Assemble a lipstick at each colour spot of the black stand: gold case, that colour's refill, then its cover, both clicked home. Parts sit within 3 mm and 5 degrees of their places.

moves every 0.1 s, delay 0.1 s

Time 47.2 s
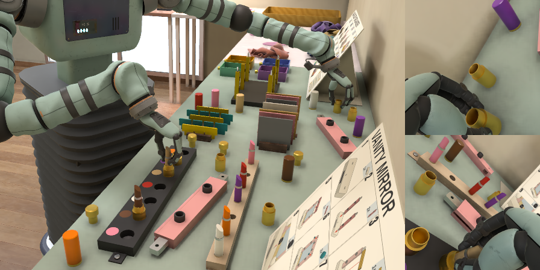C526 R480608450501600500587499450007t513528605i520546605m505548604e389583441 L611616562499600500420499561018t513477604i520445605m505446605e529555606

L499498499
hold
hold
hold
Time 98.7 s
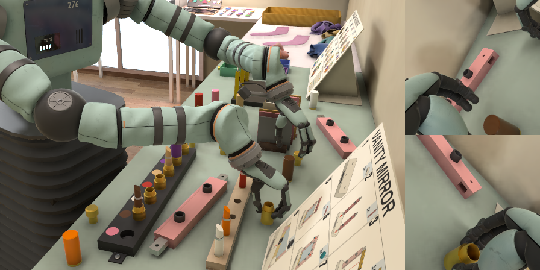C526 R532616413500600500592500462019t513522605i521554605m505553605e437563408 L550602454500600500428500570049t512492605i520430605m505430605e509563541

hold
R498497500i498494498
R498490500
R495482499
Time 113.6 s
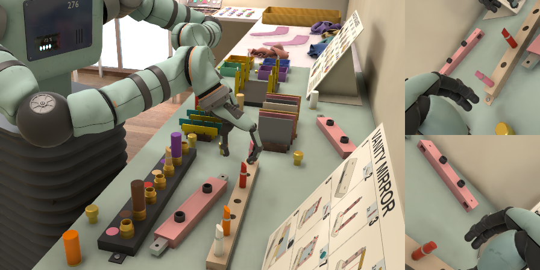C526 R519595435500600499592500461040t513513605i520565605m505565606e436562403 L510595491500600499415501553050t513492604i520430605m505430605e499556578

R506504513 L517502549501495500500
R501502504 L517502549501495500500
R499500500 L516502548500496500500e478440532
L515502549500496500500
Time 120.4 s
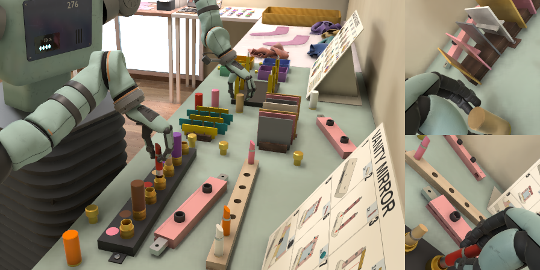C526 R475599436500600500592500462008t513529604i520551605m505547606e409577388 L529612560500600500408500539038t513486604i520436605m505436605e483505596

R498502500 Lt500498500
L498499500t500495500i499503500m500503500
Lt500499500i500501500m501500500
Lt500501500
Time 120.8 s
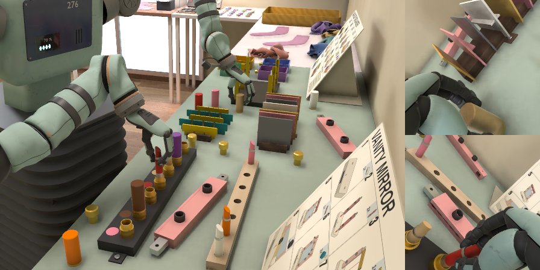C526 R475600436500600500592500462008t513529604i520551605m505547606e409577389 L529614560500600500408500539031t513482604i520439605m505439605e483506596

R499499500t500512496i499493498m499494497 Lt500499500i500502500m500503500
R499504499t500514495m499493497 Lt500496500i500505500m500505500
R499509499i499492498 Lm500505500
R499511500t501514495 Lt500496500i500505500m500505500
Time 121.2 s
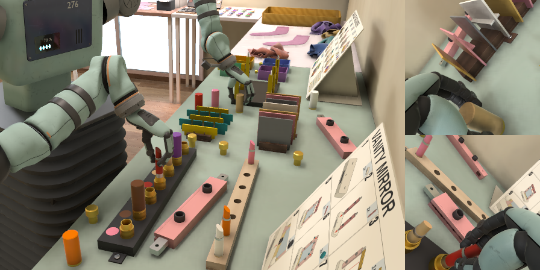C526 R475602436500600500592500462007t513529604i520551605m505547605e408578389 L529614560500600500408500539026t513480604i520442605m506442605e483506596

R499511500i499492497 Lt500496500i500505500m500505500
R499509500 Lt500499500i500505500m500505500
R499507500 Li500501500m500501500
R498506500 Lt500493499i499502499m500502499
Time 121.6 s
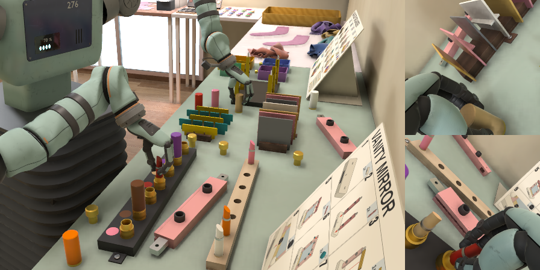C526 R475607436500600500592500462007t513529604i521550605m504546605e406579389 L529614560500600500408500539021t513480605i520446606m506446606e483506596

R498506500 Lt501486496i499504498m499504497
R499507500 Lt501484495i499507498m499506497
R499507500
R499506500 Lt501486496i499509498m500507498
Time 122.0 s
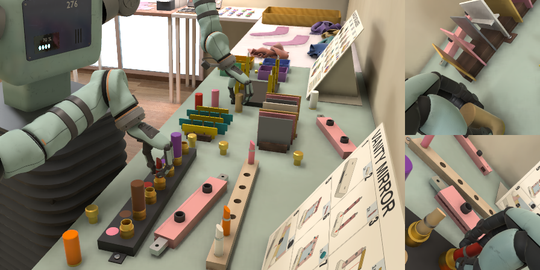C526 R475608436501600499592499462005t513530604i521550605m504545604e406579389 L529614560500600500408500539019t513477604i520445605m505446605e483506596

Ri498492497m501497498
hold
hold
hold
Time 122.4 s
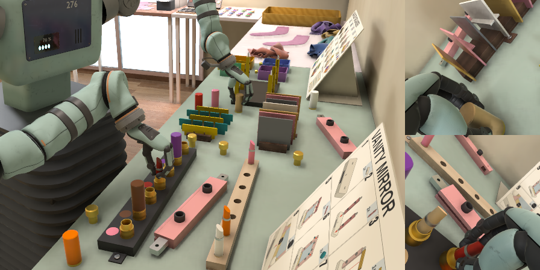C526 R475609436500600499592499462005t513530604i521550605m505544603e406580389 L529614560500600500408500539019t513477604i520446606m505446605e483506596

hold
Rm500498500 L500498500
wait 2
R499501500t502510497i498493498m500499500 L500492497
R498499500t501504499i499498499 L499484492t501488497i499507498
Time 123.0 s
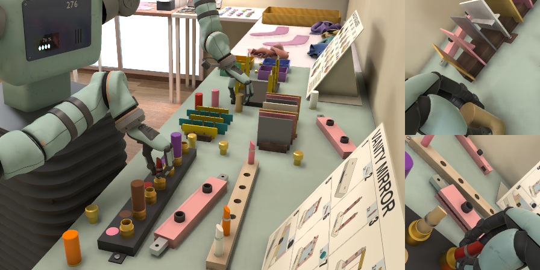C526 R475609436500600499592500462005t513530604i521550605m505545604e406580389 L529613560500600500408500538019t513477604i520446606m505446605e483505596

Rt500499500i500501500m500501500 L496478478m500506498
Rt500499500i500501500 L493475464500501500500t501489497
Rt500498500i500501500m500502500 L490476456
R499498500t500498500i500502500m500503500 L487480453499501500500
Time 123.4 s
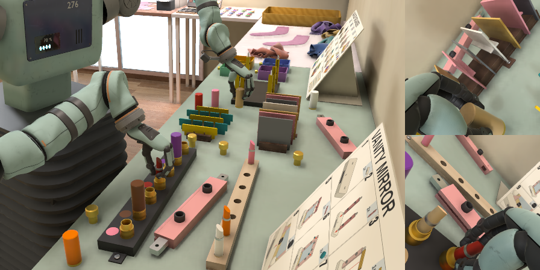C526 R475609436500600500592500462009t513528604i521553605m505545604e405580389 L527603546500600500408500539019t513477604i520446606m505446605e483501594

R499491500t500494500i500505500m500509501 L485483453499502500500i499506498m500505498
R499484500t500489500i500512500m500516501 L485484453
R499477500t500488500i499512500m500516501e508492498 L484484453500501500500
R500473498t500491500i499507500 L482485453500502500500
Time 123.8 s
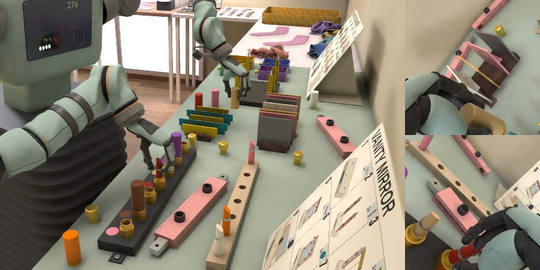C526 R475603436500600500592500462031t513518604i521563605m505560605e407578389 L521597525500600500409500541019t513477604i520446605m506446605e486513596

R507477490 L480486453
R516483481m500502500 L480487454499502500500
R523488473 L480489455500502500500e519578474
R526493468 L481490458500502500500e505606461
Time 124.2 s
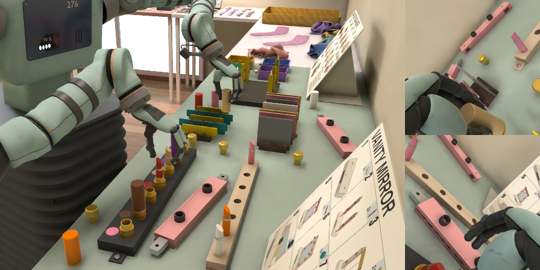C526 R482595429500600500592500462039t512514604i520565605m505565605e410572385 L513591504500600500410500544019t513477604i520446605m506446605e495542589

R529495466 L479490460e496605445
R531496464 L477490459500501499500e504566436
R532498462 L474490456501502499500e516526436
R533500461 L473490455e521506438
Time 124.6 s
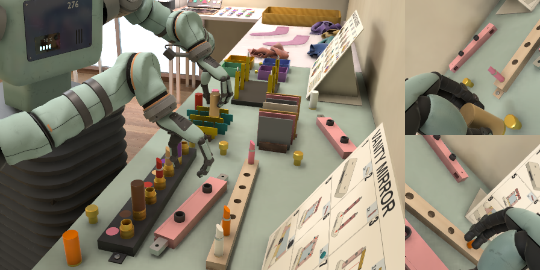C526 R496594413499600500592501462039t512514604i520565605m505565605e413567383 L503587485500600500411500547019t513477604i520446605m506446605e498572563

R530502464 L473491456500502500500e521494440
R526503470 L471492457e525477443
R519503478 L470493458499501500500e525463443
R511504487 L469495459499501500500e519458443
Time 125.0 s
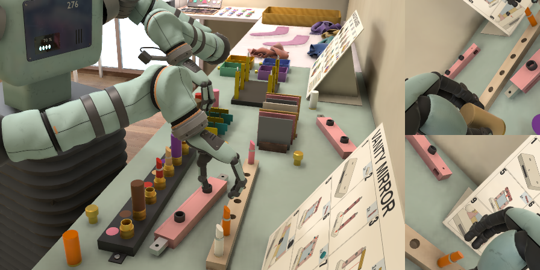C526 R508596399499600500592501462039t512514604i520565605m505565605e417563383 L492585465501600500413500549019t513477604i520446605m506446605e509562537

R505503494 L469499464500501501500e510464447
L472502469500501501500e501473454
L480506478e497488469
L489508489
